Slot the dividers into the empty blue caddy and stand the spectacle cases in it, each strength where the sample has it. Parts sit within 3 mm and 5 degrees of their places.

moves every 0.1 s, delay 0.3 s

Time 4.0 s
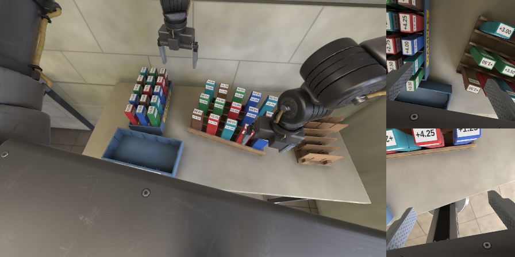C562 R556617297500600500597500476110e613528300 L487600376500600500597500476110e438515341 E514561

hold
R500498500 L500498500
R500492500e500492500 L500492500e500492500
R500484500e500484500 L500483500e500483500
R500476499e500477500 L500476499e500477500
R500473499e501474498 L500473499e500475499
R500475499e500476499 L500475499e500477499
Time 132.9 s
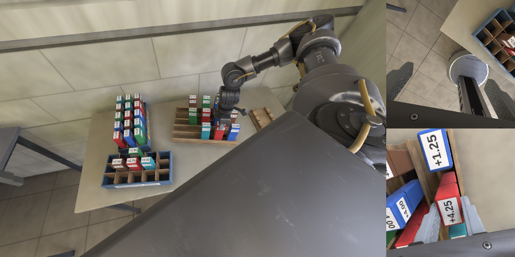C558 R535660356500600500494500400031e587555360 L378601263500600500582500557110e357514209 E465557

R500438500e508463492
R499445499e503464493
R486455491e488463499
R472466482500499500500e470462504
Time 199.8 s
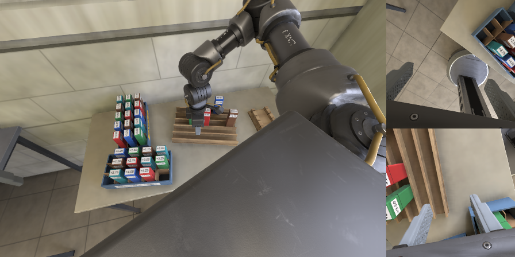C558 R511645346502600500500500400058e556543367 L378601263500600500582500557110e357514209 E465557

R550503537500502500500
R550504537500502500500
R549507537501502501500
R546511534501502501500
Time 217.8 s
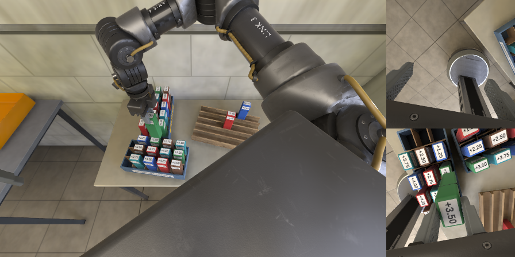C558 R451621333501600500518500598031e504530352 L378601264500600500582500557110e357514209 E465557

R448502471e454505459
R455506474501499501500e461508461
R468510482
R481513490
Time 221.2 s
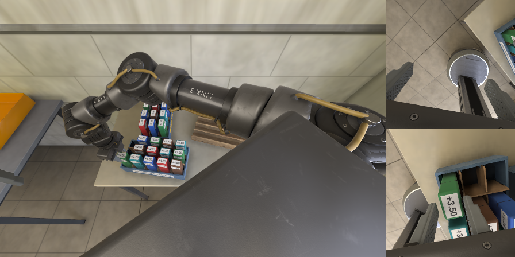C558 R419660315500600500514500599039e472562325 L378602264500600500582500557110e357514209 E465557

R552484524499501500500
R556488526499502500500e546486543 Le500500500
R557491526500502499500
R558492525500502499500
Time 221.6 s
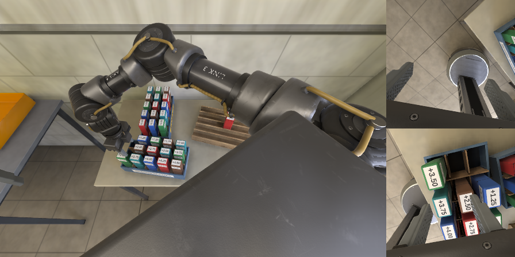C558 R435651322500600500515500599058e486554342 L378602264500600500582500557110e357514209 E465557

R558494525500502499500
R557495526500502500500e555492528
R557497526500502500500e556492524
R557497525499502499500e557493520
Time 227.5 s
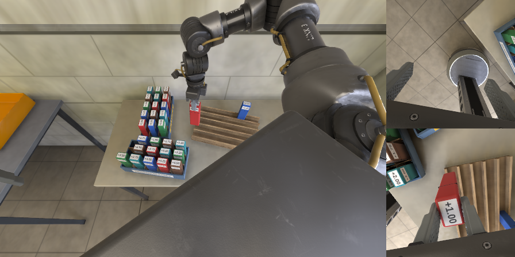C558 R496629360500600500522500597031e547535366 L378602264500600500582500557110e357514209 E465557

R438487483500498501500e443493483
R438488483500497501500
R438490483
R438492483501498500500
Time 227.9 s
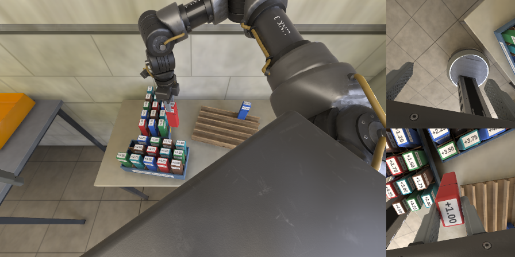C558 R469623353500600500519500598031e522531360 L378602264500600500582500557110e357514209 E465557

R438495483501498500500
R440500483e445505461
R447505485500499501500e452507461
R463511490e466512471
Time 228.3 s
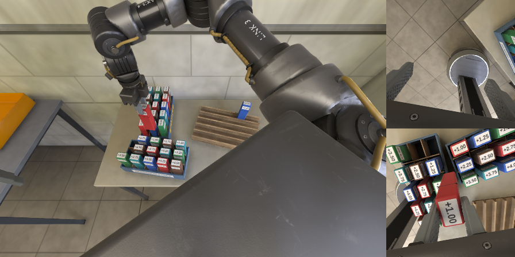C558 R443619345501600500516500599031e497531348 L378601264500600500582500557110e357514209 E465557

R480514495
R493510500
hold
hold
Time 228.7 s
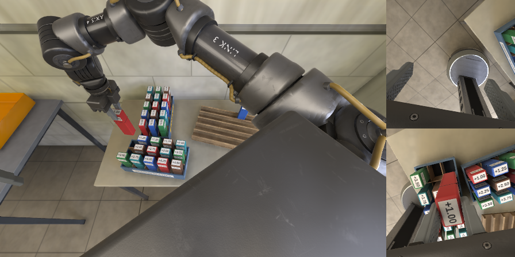C558 R423623340500600500515500599031e482535336 L378602264500600500582500557110e358514210 E465557

hold
R500511499
R500525499
R501541500
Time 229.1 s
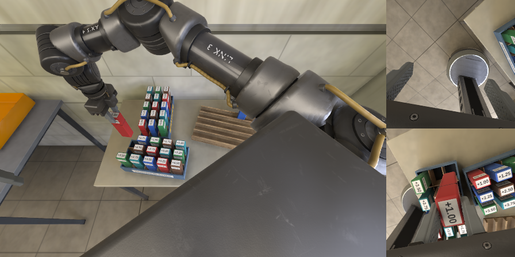C558 R422624340500600500515500599031e481536335 L378601263500600500582500557110e357514209 E465557

R501552502
R501559501
R500559500
R500551499500500500500
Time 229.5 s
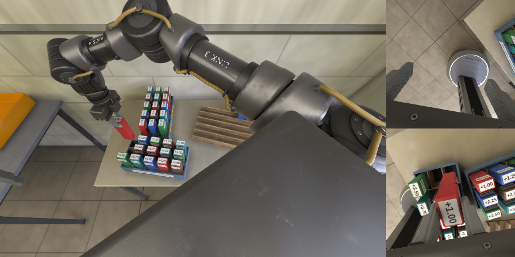C558 R422640340500600500515500599031e479547335 L378601264500600500582500557110e357514209 E465557

R500542499
R499529499
R500518500
R501508501
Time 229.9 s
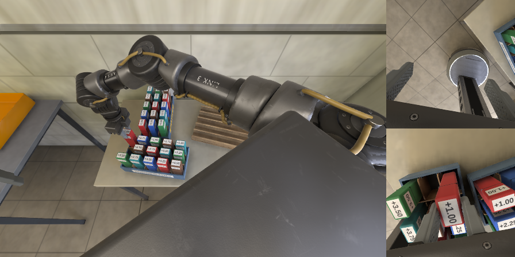C558 R422660340500600499515501599031e476565330 L378601264500600500582500557110e357514209 E465557

R501504500500500500510
R500500500500500500508
R500500500
hold
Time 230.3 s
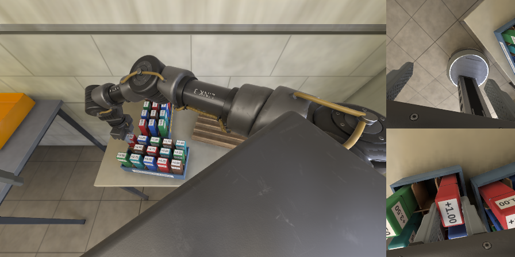C558 R422667340500600500515500599031e475569328 L378601264500600500582500557110e357514209 E465557

hold
hold
hold
hold
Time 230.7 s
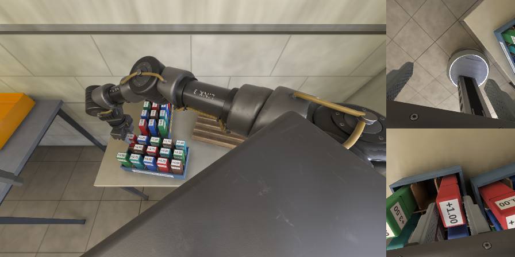C558 R422668340500600500515500599039e475569328 L378601264500600500582500557110e357514209 E465557

hold
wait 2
R500489500
R501477500
R505471502
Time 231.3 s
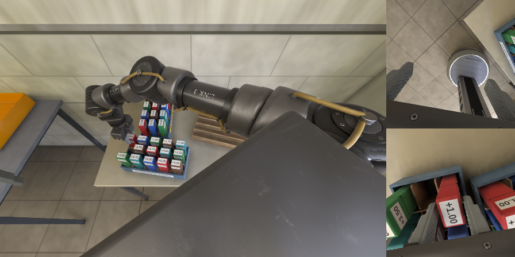C558 R422667340500600499515500599039e475569328 L378601264500600500582500557110e357514209 E465557

R513471504500500500519
R530475510
R546480516
R555486520499501500500
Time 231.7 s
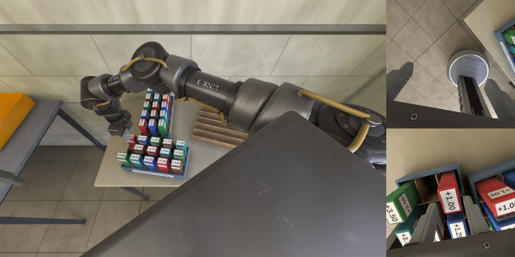C558 R424657341500600500515500599039e479560335 L378602264500600500582500557110e357514209 E465557

R560488521e554484541
R561491521500502500500
R560492520
R560494520499502499500
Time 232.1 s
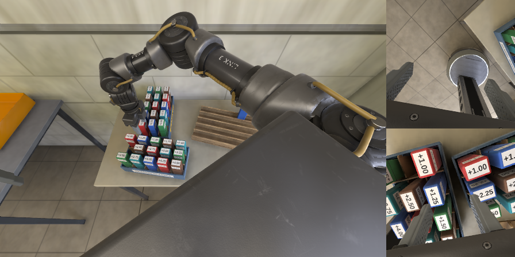C558 R446650348500600500516500599058e500552353 L378601263500600500582500557110e357514209 E465557

R559495520e556491520
R560496521500502499500e555490515
R562497521
R561497521500501500500
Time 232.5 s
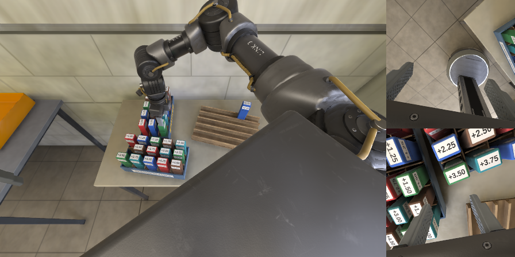C558 R474647358500600500519500598058e525549364 L378601264500600500582500557110e357514209 E465557

R561498520499502500500
R559498520e558495500
R559499521500502499500e554496496
R559500521e555498493
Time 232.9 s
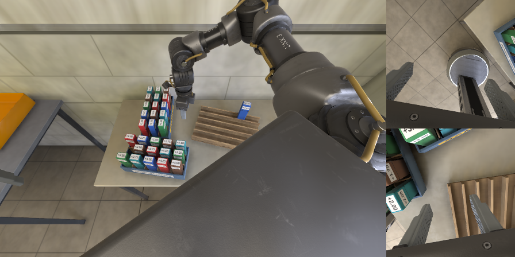C558 R497646366500600500521500598058e550547367 L378601264500600500582500557110e357514209 E465557

R560501520500501500500e555499489
R559501521500502500500e551499487
R560502520e551509484
R559502521
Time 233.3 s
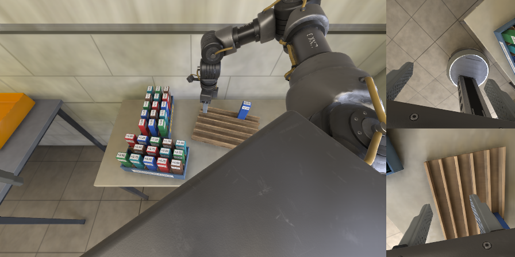C558 R522645375499600500523501597058e574545364 L378601264500600500582500557110e357514209 E465557

R559505520501502500500
R560506521
R558507520500502499500
R555510519
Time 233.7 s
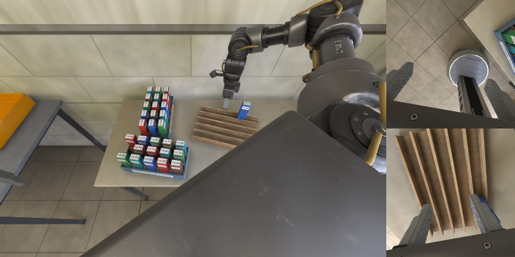C558 R548647383499600500525500597058e595549356 L378602264500600500582500557110e357514209 E465557

R548513517
R534515512
R520514507
R508508503
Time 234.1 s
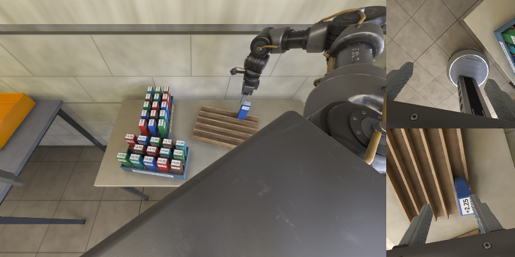C558 R571651391500600499527501596058e605552351 L378601264500600500582500557110e357514209 E465557

hold
hold
hold
R500508500
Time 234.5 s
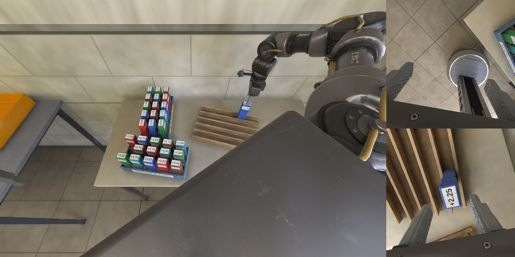C558 R577655393500600500527500596058e605554350 L378602264500600500582500557110e357514209 E465557

R500516500500500501485
R500522499
R500523500
R500520500
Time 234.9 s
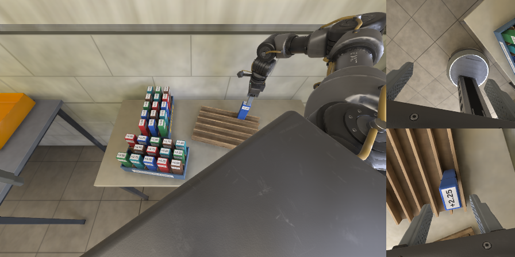C558 R577658393500600500527500596058e605555351 L378602264500600500582500557110e357514209 E465557

R500514500
R500507499
hold
hold
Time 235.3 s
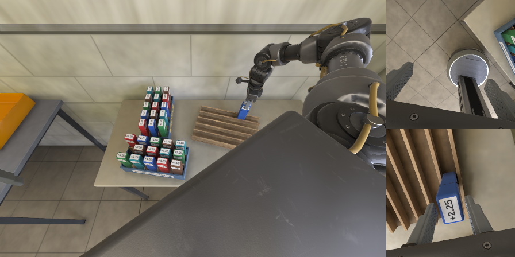C558 R577667393500600500527500596043e602559352 L378602264500600500582500557110e357514209 E465557

R500499500501500500484
hold
hold
hold
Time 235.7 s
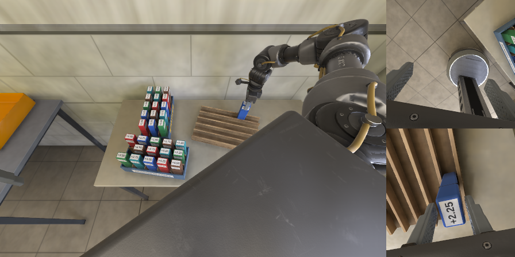C558 R577667393500600500527500596043e602559352 L378602264500600500582500557110e357514209 E465557

hold
hold
R500500500500500500493
R500500500500500500504
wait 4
R500489500
R500477500
R498468499
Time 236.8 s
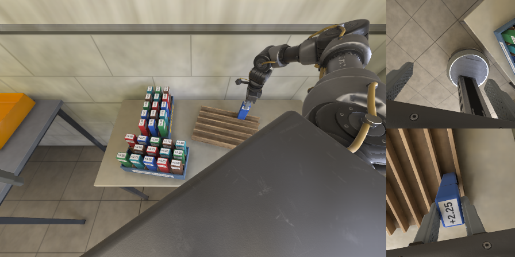C558 R577667393500600501527500596031e602559352 L378602264500600500582500557110e357514209 E465557

R495465497
R482466492499498500500
R468471486499493499500
R455476482500484499500
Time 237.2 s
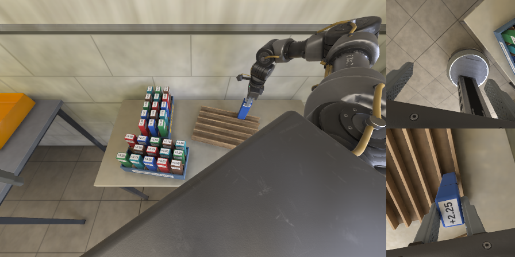C558 R576657393499600501527499596031e606554349 L378602264500600500582500557110e357514209 E465557

R447478479500475500500e482488512 Le500501500
R444480477499468500500e474487516
R444481476499464500500e471487517
R444483475499462500500e465488518
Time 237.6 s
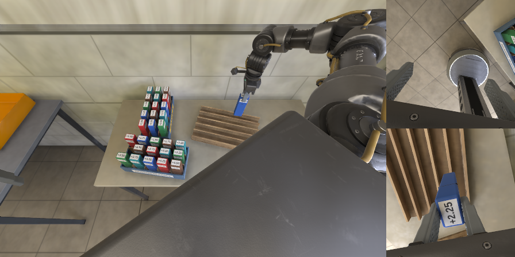C558 R561645387500600501511499599031e602550352 L378601264500600500582500557110e357514209 E465557

R444484476499461500500e460488518
R442485476500461501500e455487517
R443486476500462501500
R443487476499462500500
